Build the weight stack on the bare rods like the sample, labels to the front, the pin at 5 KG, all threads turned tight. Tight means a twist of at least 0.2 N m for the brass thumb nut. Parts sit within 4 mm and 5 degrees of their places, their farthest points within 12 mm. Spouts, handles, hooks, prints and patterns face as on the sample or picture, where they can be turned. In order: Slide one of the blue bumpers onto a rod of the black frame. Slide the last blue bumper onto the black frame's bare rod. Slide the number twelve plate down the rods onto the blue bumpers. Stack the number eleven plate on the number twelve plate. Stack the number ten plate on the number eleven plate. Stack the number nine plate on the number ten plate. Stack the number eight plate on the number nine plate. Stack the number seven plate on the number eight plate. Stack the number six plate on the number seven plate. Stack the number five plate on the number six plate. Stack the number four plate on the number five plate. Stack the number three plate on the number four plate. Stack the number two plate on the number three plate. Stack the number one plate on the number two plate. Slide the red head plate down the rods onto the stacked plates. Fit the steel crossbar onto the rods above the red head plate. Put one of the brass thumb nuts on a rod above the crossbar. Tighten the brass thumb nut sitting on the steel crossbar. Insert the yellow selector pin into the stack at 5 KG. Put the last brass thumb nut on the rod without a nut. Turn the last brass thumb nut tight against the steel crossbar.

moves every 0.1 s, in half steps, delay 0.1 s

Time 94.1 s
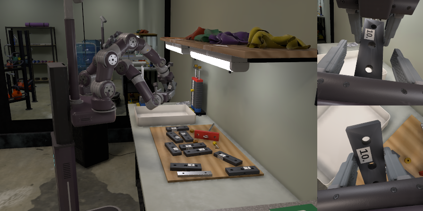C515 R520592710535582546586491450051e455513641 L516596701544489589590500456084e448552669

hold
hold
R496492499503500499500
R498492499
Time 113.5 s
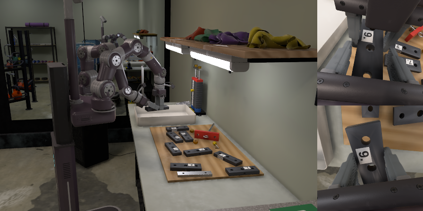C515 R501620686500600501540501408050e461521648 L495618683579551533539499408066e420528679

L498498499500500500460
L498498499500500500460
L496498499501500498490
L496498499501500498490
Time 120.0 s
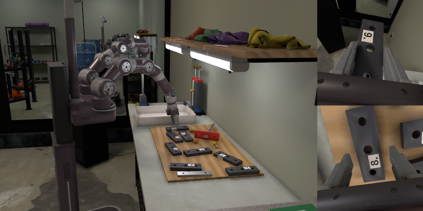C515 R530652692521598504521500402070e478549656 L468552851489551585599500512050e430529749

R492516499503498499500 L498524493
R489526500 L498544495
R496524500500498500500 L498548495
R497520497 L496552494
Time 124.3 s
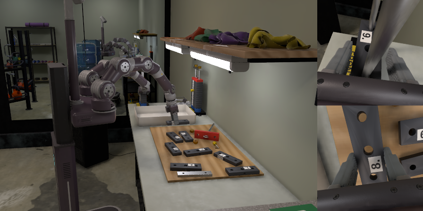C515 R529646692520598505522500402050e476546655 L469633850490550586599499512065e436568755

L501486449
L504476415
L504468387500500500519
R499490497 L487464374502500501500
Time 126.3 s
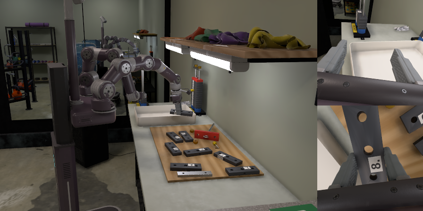C515 R537627701515598508460514410050e478543656 L471613734516520597599501483084e434540683

R498456516522602515500 L585520394507510498500
R484474507521600517500 L585522394505508498500
R475494499520600519500 L587524395503508497500
R459516488518596520500 L586526397503508497500
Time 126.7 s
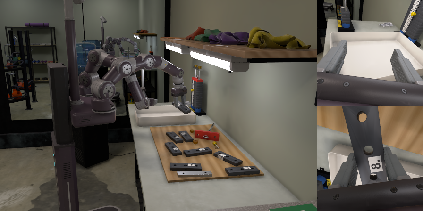C515 R535621704511598515407515466050e478540654 L490617712522515596598501478084e442554671

R450532480515588521500 L586528397505508498500
R452534479510566517500e495484491 L584530398
R464528482506542511500e497486497 L583530404503508499500
R478512489502520505500 L579532443
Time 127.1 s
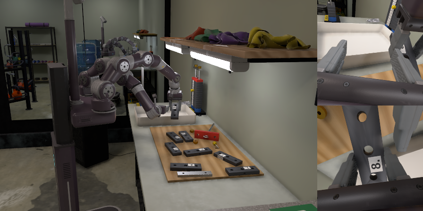C515 R527629700507598521403502523050e476536652 L509623690525512596597501475084e449576660

L568532491501506498500
L545524527
L523516539
L509506527
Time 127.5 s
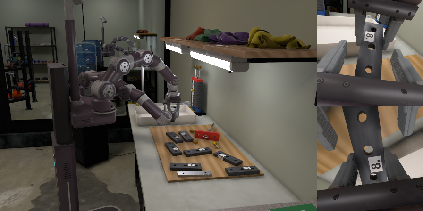C515 R526630700506597521404500528050e476536652 L522629689527511596596500472084e453589663

L499502508
R496492499
hold
R496492500497500501500
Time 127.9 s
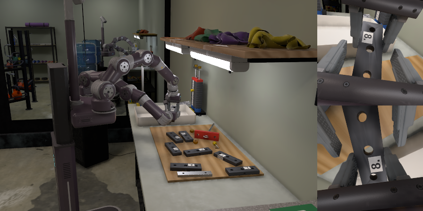C515 R525630700506597521404500528050e476536652 L523630691528511595596500472084e453589663

hold
R497492501 L496498505
L495500507
hold
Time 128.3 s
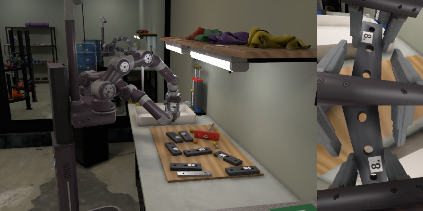C515 R525630700506598520404500528050e476536652 L523630692528511595596500472084e453589664

hold
L498500506500500500482
L501504509500502500460
L502502507498502499460
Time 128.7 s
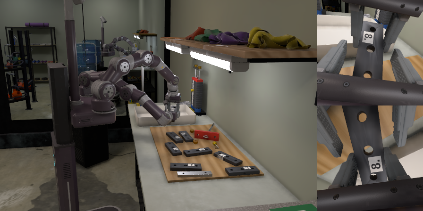C515 R526630700506598520404500528050e476536652 L523630693528511595596500471066e453590664

L499500504498500499460
L497498503500500500490
L495498502500500500490
L497498501498500499490
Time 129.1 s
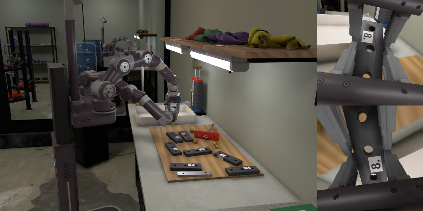C515 R526630700506598521404500528050e476536652 L523631693529511595596500471050e453590664

hold
L497498503
hold
hold
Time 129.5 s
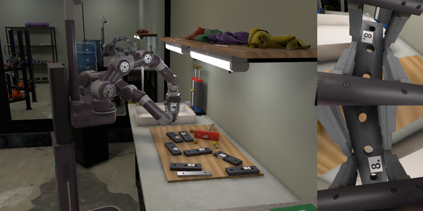C515 R526630700506598520404500528050e476537652 L524631693529512595596500471050e453590664

hold
R496496499500500500520
hold
L497496503500500500500
L498490499
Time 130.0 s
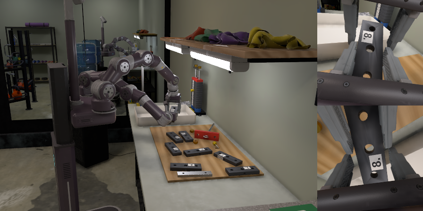C515 R526630700506598520404500528070e476536652 L523632694529513595596500471050e453589664

hold
hold
R497486503 L490490503501498498500
R498464506 L479488505499496502500
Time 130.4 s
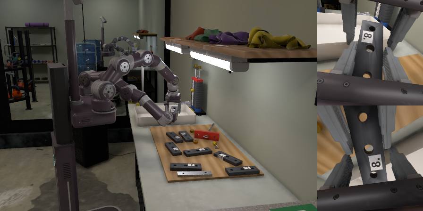C515 R526630700506598520404500528070e476536652 L523632693529513595596500471050e453589664

R509448499498496499492 L466486532496494505500
R529442488494488498500 L451484573493488506500
R546468465491476496500 L445478607491484507500
R556516436486466497500 L439468620488482508500
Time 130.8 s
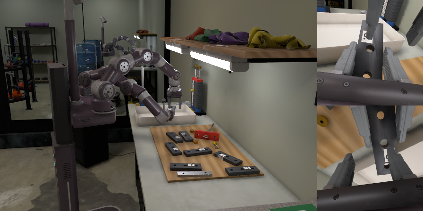C515 R530620698506598518403502522062e477534650 L516630703523519595597502476050e453574671

R546548406484462496500e528530490 L439460620486482507500e497402568
R522556386484460498500e526520463 L440454618487482506500
R493550377486462499500e514502454 L442446615489484506500
R470546374487464501500e505490455 L443442615490486504500e490458541
